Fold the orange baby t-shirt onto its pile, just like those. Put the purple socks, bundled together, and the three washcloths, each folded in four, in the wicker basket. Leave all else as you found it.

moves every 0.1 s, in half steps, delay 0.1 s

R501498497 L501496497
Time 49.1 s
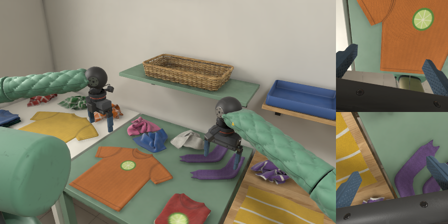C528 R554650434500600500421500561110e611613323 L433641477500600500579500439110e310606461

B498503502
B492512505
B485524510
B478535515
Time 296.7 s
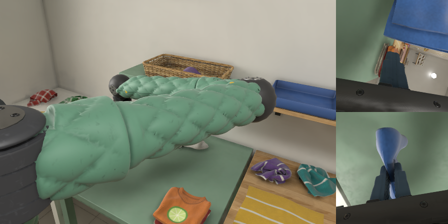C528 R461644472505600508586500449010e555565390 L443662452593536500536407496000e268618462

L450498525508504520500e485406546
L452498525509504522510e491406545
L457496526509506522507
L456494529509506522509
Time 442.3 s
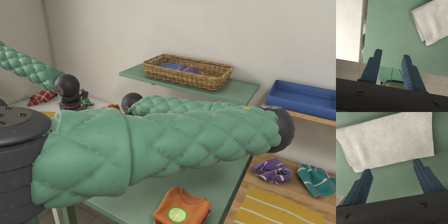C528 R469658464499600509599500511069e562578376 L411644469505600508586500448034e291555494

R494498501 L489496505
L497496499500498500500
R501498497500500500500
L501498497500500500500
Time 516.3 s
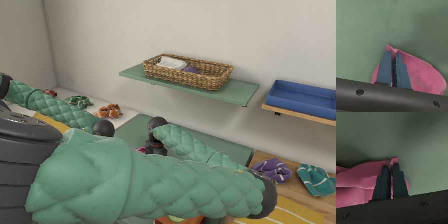C528 R491690467493600495557500418005e556617361 L445690460509600500503500600004e323603494

R500502496
hold
R501504497
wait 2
R499496498500504500500 L496496500
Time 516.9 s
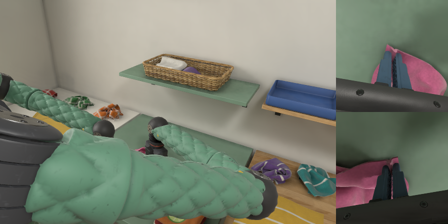C528 R491690467493600495557500418005e556617361 L445690460509600500503499600004e323604494

R497488499502508499500 L492488502501496502500
R496478500504512500500 L487478505503494501500
R493466499505514502500 L482468505504494500500
R493458499505516502500 L480458506504492500500
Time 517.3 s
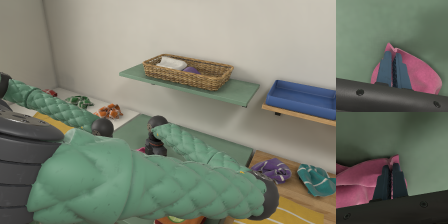C528 R490687467492600497552502415004e557617360 L443687461508600502500498600004e321602494

R493454499505518502500 L479454506503490501500
R494452501505520502500 L480452506503492501500
R496452500505520502500 L483452506503492501500
R495452498503518501500 L488454504503494501500
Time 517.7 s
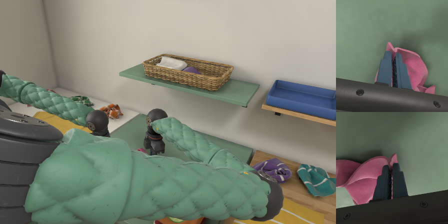C528 R488676468491600503539506408004e559615358 L439676463508600505494496600004e315597495

R496452497501516502500 L491452500502496499500e496476506
R496452497501516502500 L495452498
R498452496500516500500 L496450497500498500500
R497450495498516501500 L499450494
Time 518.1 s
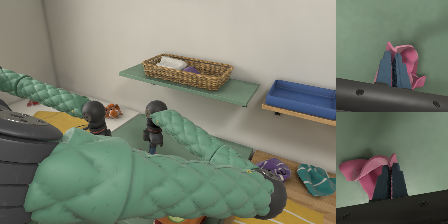C528 R488667467491600504527507404004e560612358 L437666463508599506492495600004e314592496

R499448494498516501500 L500450491
R501448493498516501500 L500450491
R502448490497516499500 L501448493
R501450488496516500500 L502450490498500501500
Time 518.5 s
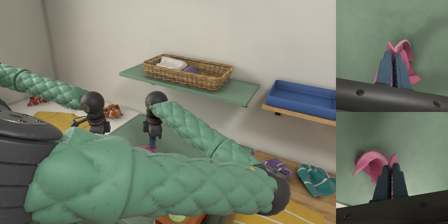C528 R488656466491600504516505401004e561609358 L437656462508599506492495600004e314588497

R501450488496514502500e505480509 L501450488e509476509
R501450488498510501500 L501450488
R501448488 L503448487
R500452487497504499500 L502450486497500499500
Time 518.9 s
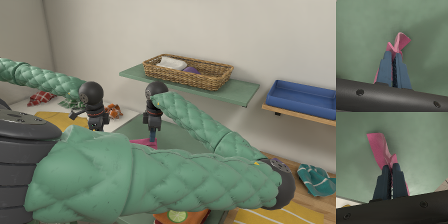C528 R488647465491600503509504400004e563606359 L438647460508600505492496600004e314584498

R502452486 L501452484
R501450484 L501454484
R501452479498500501500 L502452481498500501500
R500454478496500500500 L502454477
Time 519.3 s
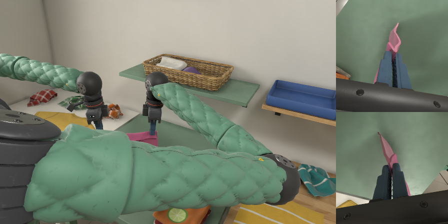C528 R488636461491600502508503400004e565601358 L438636457508600503492498600004e316579499

R502454477 L502454477497500499500
R502460477 L502460477e510482506
R501464479497500499500 L501464479498498501500
R500472482 L500472482498498501500
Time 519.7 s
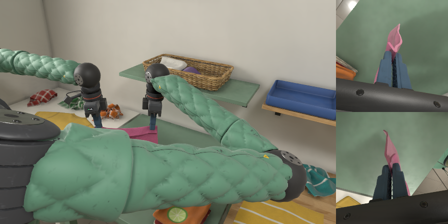C528 R489628457492600500508501400004e567597357 L438628452509600502492499600004e318575500

R501480488498500501500 L500482487
L501490493
R498494496 L500494496
hold
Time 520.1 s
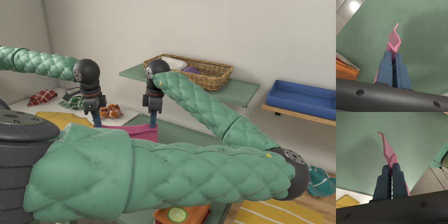C528 R489625455491600499508500400004e567596357 L439625451508600501492500600004e319574501

hold
hold
hold
hold
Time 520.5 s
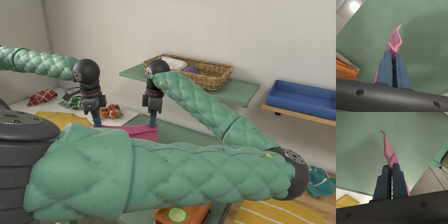C528 R489625455491600499508500400004e567596357 L438625451508600501492500600004e319574501

hold
hold
hold
hold
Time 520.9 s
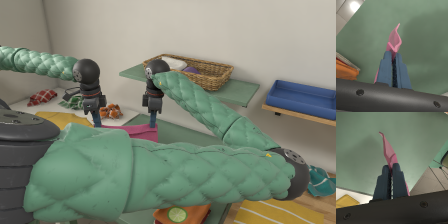C528 R489625455491600499508500400004e567596357 L438625451508600501492500600004e319574501

hold
hold
hold
hold
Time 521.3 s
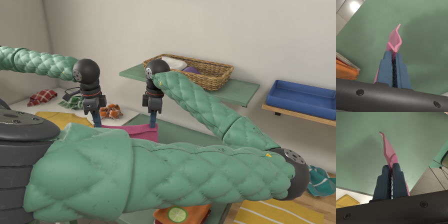C528 R489625455491600499508500400004e567596357 L438625451508600501492500600004e319574501

hold
hold
hold
hold
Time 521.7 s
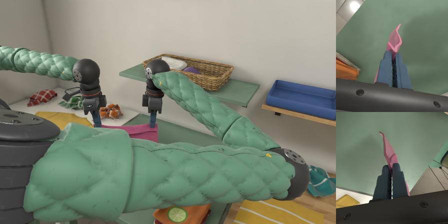C528 R489625455491600499508500400004e567596357 L438625451508600501492500600004e319574501

hold
hold
hold
hold
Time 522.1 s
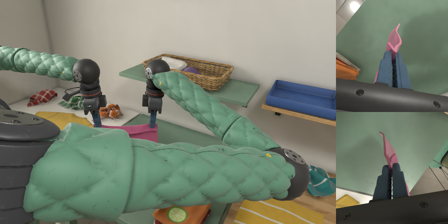C528 R489625455491600499508500400004e567596357 L438625451508600501492500600004e319574501

hold
hold
hold
hold
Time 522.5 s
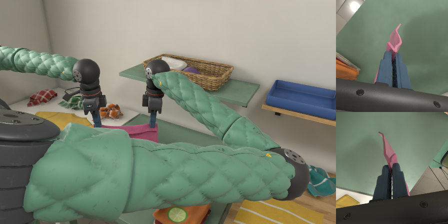C528 R489625455491600499508500400004e567596357 L438625451508600501492500600004e319574501

hold
hold
hold
hold
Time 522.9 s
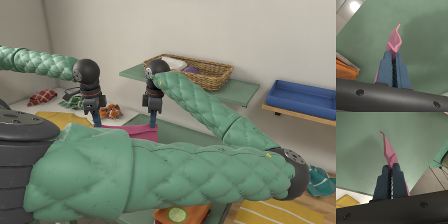C528 R489625455491600499508500400004e567596357 L438625451508600501492500600004e319574501

hold
R498498505 L498498505
R497498513 L498498514
R496498522502502499500 L497500524
R498500530504502500500 L496502531502500499500
R496504536504500500500 L495504534504500500500
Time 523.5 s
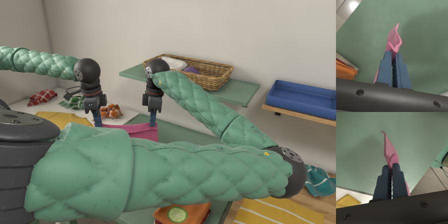C528 R489626459491600500508501400004e566597360 L438626455508600501492500600004e316574500

R494508537504500500500 L496506536504500500500
R495510534504502500500 L496510536504498500500
R497512533504502500500 L495514534504498500500
R497514529504500500500 L497516529504500500500
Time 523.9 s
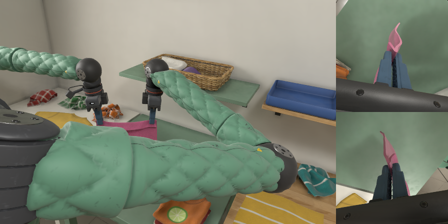C528 R488628467491600503507503400004e563598365 L437628463509600504491497600004e313574499

R497518529506500499500 L498518526504500500500
R498526526 L497524524504500500500
R498532523504500500500 L497532524504500500500
R498534519505500502500 L498534519504500500500
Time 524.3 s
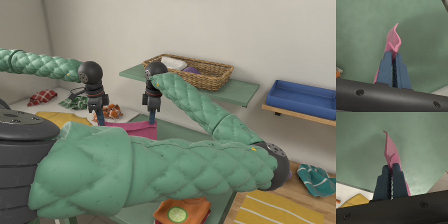C528 R487632473491599505508506400004e561600367 L437632469508599506492494599004e311576499

R497534513 L499534512504498500500e506510499
R500534500 L500534500e509510500
R502530490502502499500 L502532490e511518499
R503530480 L503528480e513526498
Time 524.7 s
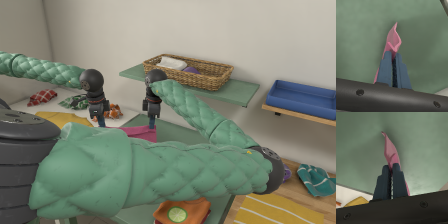C528 R487641476491599507508508401004e560604366 L437641472508599509491492599004e311579498

R502530474 L502528474e515524499
R502528470 L501528468
R503528467 L502528465
R504528464 L502528465
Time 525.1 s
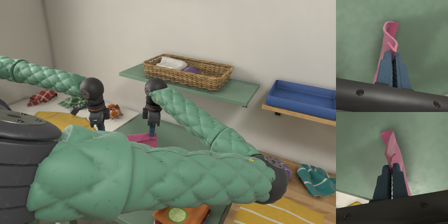C528 R487647472491599508507508401004e561607362 L437647467508599509491492599004e312582498

R502528465 L503528467
R502526470 L504526469
R502528470498500501500 L501528468498500501500
R501526470 L501526468497500499500
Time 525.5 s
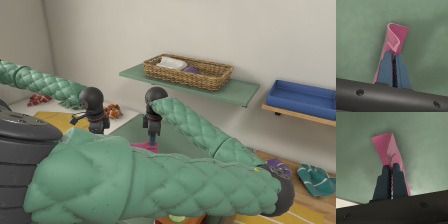C528 R488654465491599508507508401004e562609356 L438654461508599509491492599004e315587497

R501526468496500500500 L501526468496500500500
R501524468493500499500e502504490 L501524468495500498500
R503524467493500499500 L503524467493500499500
R502522470493500499500 L502522470493500499500
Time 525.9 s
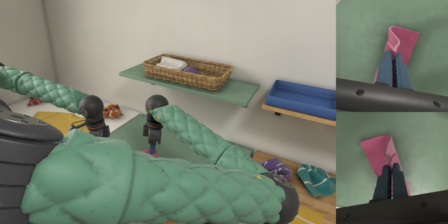C528 R489661458491600504508504400004e564611350 L438661453509600505491496600004e318593496

R500520473 L502520472496500500500
R501514479496500500500 L501514479496500500500
R501506484496500500500 L500506487
R500502491 L498502492497500499500
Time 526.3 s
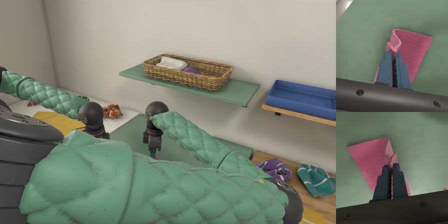C528 R489665453491600500508501400004e564612348 L439664449508600501492499600004e319596496

hold
hold
hold
hold
hold
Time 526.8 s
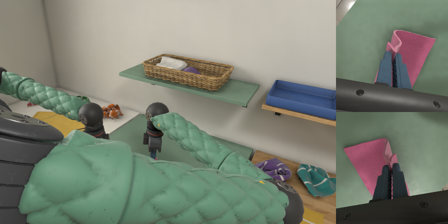C528 R489665452491600499508500400004e564612348 L439665448509600500492501600004e318596495

R499498503497500499500 L499500503497500499500
R497500508495500498500 L499502507496500500500
R498504514492500497500 L497504513493500499500
R498506519488498499500 L496506518488498499500
R498508523486498498500 L498510521486498498500
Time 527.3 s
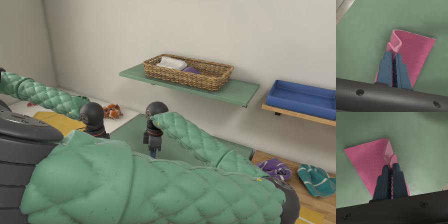C528 R489666455492600495509495400004e562612353 L439666450509600496492505600004e316596495

R498512526485498497500 L498514523486500498500
R497514524485498497500 L498516521486500498500
R498516521486498498500 L495516521486500498500e489500497
R499518521486498498500 L497516520486498498500
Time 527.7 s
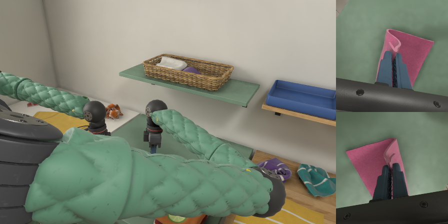C528 R489669460493598483510484402004e557613362 L438670455510598485491515598004e312597494

R498520519486498498500 L498520519486498498500
R498522519486500498500 L497524517486500498500
R497522517487500497500 L497524515486500498500
R497524517487498497500 L498522514487500497500
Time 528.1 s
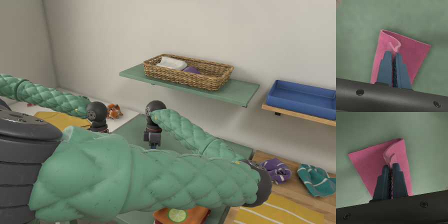C528 R489674465494596473510474404004e552614370 L438675460511596475491526596004e309598492

R497524517487498497500 L498522514487500497500
R498524514488498499500e474490547 L497524513486498498500
R498524514487498500500e479476551 L497526513486498498500
R500520513488498499500e477482548 L498522510490500498500
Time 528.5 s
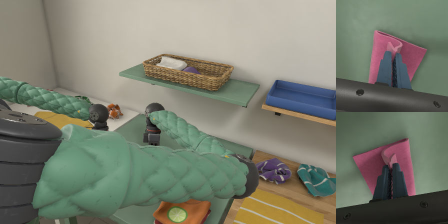C528 R488680469496593464512465407004e548612378 L437680463512593466491536593004e307601491

R498520510490498498500 L499520507490500498500
R498514505493500499500 L500514504493500499500
R499508503496500500500 L499510503496500500500
R500502500
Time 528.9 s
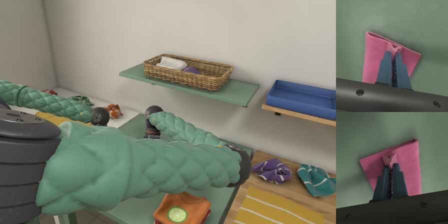C528 R487685471497590458512458410004e545612383 L437685465513591460491541591004e307603490

hold
L502496499
hold
hold
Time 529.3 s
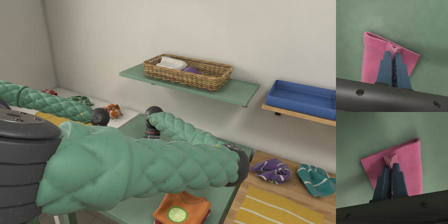C528 R487685472497590457512458410004e545612383 L437685466513590459491542590004e307604490

hold
R501498497500500500520 L501498497500500500520
hold
hold
hold
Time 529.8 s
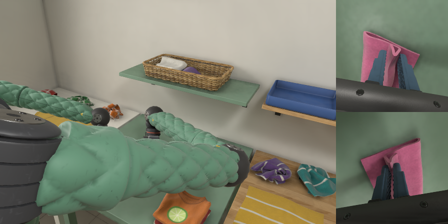C528 R488685472497590457512458410016e545612383 L437685466513590459491542590024e307604490

hold
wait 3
R501490502e493490517 L500490500
R503480505e496476522 L499482503
R503470510e498464528 L499472507
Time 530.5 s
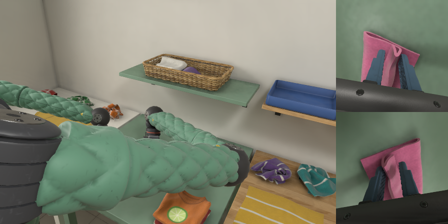C528 R488684472497590457512458410024e545609384 L437684466513590459491542590024e307603490

R502464513e496468527 L498466510
R503458514 L497460511
R500458513 L495458512
R497466508500498500500e491482522 L491460509
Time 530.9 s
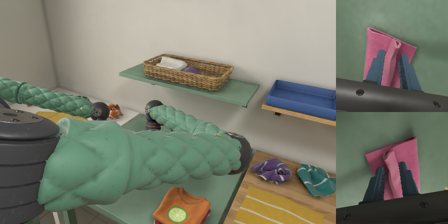C528 R488678475497590457512458410024e546604387 L436678468513590459491542590024e306600491

R496470502503496501504e497476520 L488462508
R494472496504492503500e501480511 L486466507503498501500
R493476495505486506510 L485470506506496504503
R491480491509480509500 L485470506508494503500
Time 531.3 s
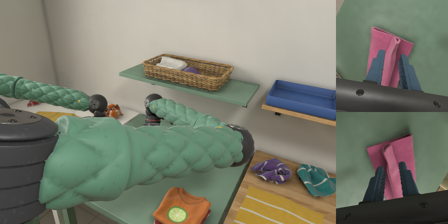C528 R487671476498591458515459410025e548599389 L434671471513591460491541591024e302596491

R493480490513476512508 L486470507509494504506
R492482488513472512500 L483472506509494504500
R489484488514468511507 L483476506511492503500
R488486486514466511500 L481476507512492505500
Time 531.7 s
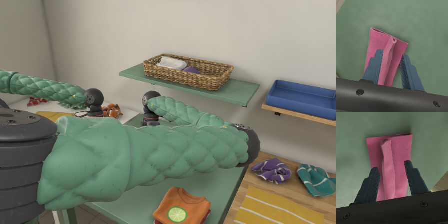C528 R485668475497594465534468411042e551597386 L430665473513593467486535593030e299592491

R488486486514466511506 L481474507512492505505
R488486486513468512500 L483474506509490504500e495480503
R489488488512470510504 L481474507509490504500
R488490490510472506500 L482474509508492503500
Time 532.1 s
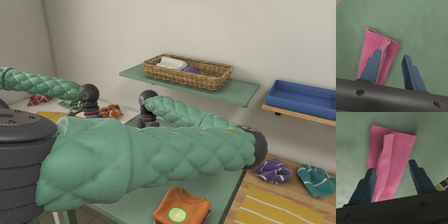C528 R483665472497597475558481420055e554596382 L426660475512596475478527594035e295588491

R486490489510472506504 L480474508508492503503
R486488489510472506500 L478474505506492504500
R486490489509472504504 L477472503506492504500
R487490491509474504500 L477472503508492503500
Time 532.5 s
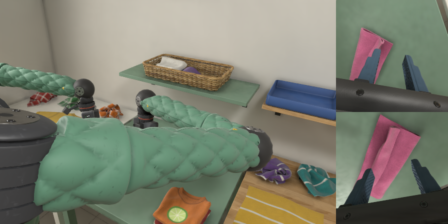C528 R479663471498598482576490435067e556595379 L421655477511598481471521593038e289583490

R486490489509474504503 L477474503508490503504
R486490489508472503500 L476474501506490504500
R484492490508472503504 L473474500506490504500
R483492493508472503500 L472474498506490504500
